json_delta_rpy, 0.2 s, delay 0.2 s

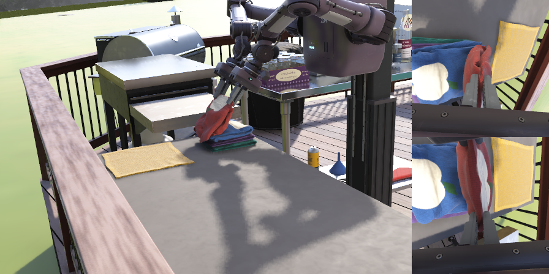R 476 -181 974, 59 11 -80, 80 0 60, 8. L 475 -66 973, 59 -12 -80, 81 4 59, 7. Base. Camera 1191 1457 1375, -35 -89 -30, -92 39 -7

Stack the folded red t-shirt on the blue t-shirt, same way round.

{"right": {"position": {"x": -8.6, "y": 0.1, "z": -8.2}, "rotation": {"roll": 0.1, "pitch": -0.5, "yaw": 0.1}, "grip": 0.06}, "left": {"position": {"x": -9.4, "y": -0.6, "z": -7.0}, "rotation": {"roll": 0.2, "pitch": -0.5, "yaw": -0.1}, "grip": 0.04}}
